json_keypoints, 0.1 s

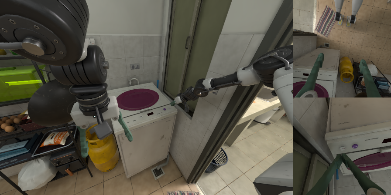R 774 -507 945, 65 3 -76, -5 100 0, 0. L 434 9 1152, 0 0 -100, 0 100 0, 124. Camera 208 -34 1449, 79 -32 -53, -37 -93 0
{"right": {"points": [696.2, -511.1, 1036.1, 774.6, -516.9, 944.9, 773.6, -497.0, 945.0]}, "left": {"points": [434.1, 9.1, 1271.8, 434.1, 81.1, 1151.8, 434.1, -62.9, 1151.8]}}

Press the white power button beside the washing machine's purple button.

{"right": {"points": [695.8, -510.5, 1035.5, 774.6, -516.8, 944.8, 773.7, -496.8, 944.8]}, "left": {"points": [433.9, 9.1, 1271.9, 433.8, 81.1, 1151.9, 433.9, -62.9, 1151.9]}}
